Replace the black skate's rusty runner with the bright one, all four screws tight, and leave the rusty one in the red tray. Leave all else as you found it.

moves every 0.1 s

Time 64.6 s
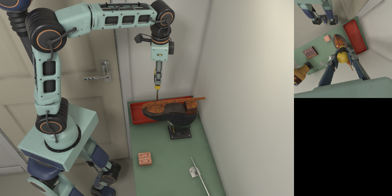C550 R514677430500600501506499600032e435597391

R501502500
hold
R500500500500500500500
R500498500500504500500
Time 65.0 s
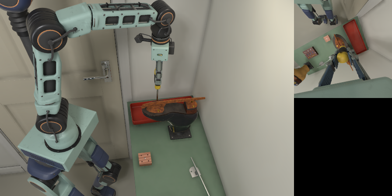C550 R514677430500600501507499600032e435597391

R500497500500517500500
R500498500500531500500
R500500500500544500500
R500500500500551500500
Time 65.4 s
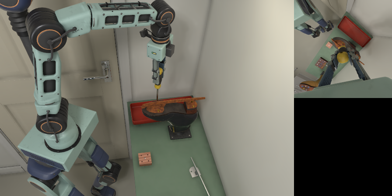C550 R514677430500600501557500582032e435597391

R500500499500554500500
R499500499500554500500
R499500500500554500500
R500500500500555499500
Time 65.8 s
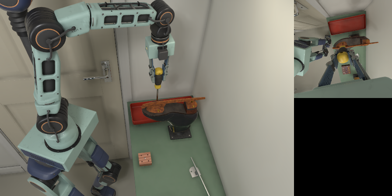C550 R514677430500600500599500514032e434597392

R500500500500554500500
R499499500500555500500
R500500500501554500500
R500500501501554500500
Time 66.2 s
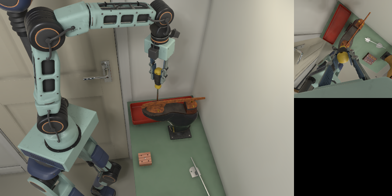C550 R514677430500600500577500436032e433597392

R500499501500555500500
R500500501500554500500e498500505
R499500500500554500500
R500500500500554500500
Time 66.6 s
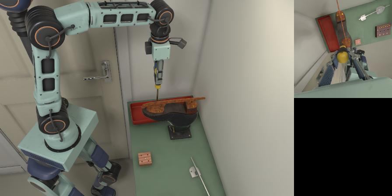C550 R514677430500600500505500400032e433597394

R501500500500554500500
R500500501500554500500
R500500501500555500500
R500500500500555500500
